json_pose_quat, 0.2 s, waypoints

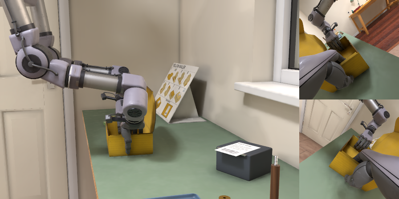R 386 -90 822, -1 12 -99, -7 99 12, 5, tips 15 40 122, 22 59 124, 5 60 124, -12 61 121, -31 62 109. L 367 135 824, 1 -13 -99, -7 99 -13, 5, tips 14 -39 123, 21 -58 124, 5 -59 125, -12 -59 121, -31 -61 109. Base. Camera 366 -1242 1180, 8 98 -16, 100 -9 -1
{"right": {"position": [0.386, -0.090, 0.822], "rotation": [0.003, 0.037, -0.997, -0.062], "gripper": 0.005, "thumb": [0.015, 0.040, 0.122], "index": [0.022, 0.059, 0.124], "middle": [0.005, 0.060, 0.124], "ring": [-0.012, 0.061, 0.121], "little": [-0.031, 0.062, 0.109]}, "left": {"position": [0.367, 0.135, 0.824], "rotation": [0.002, -0.036, 0.997, -0.063], "gripper": 0.005, "thumb": [0.014, -0.039, 0.123], "index": [0.021, -0.058, 0.124], "middle": [0.005, -0.059, 0.125], "ring": [-0.012, -0.059, 0.121], "little": [-0.031, -0.061, 0.109]}, "base": [0.000, 0.000, 0.000]}

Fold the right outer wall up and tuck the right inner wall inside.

{"right": {"position": [0.385, -0.089, 0.819], "rotation": [0.004, 0.036, -0.997, -0.061], "gripper": 0.000, "thumb": [0.015, 0.041, 0.122], "index": [0.022, 0.058, 0.124], "middle": [0.005, 0.059, 0.124], "ring": [-0.012, 0.060, 0.121], "little": [-0.032, 0.062, 0.109]}, "left": {"position": [0.367, 0.134, 0.821], "rotation": [0.002, -0.037, 0.997, -0.063], "gripper": 0.000, "thumb": [0.014, -0.041, 0.123], "index": [0.021, -0.057, 0.124], "middle": [0.005, -0.058, 0.124], "ring": [-0.012, -0.058, 0.121], "little": [-0.031, -0.060, 0.109]}}
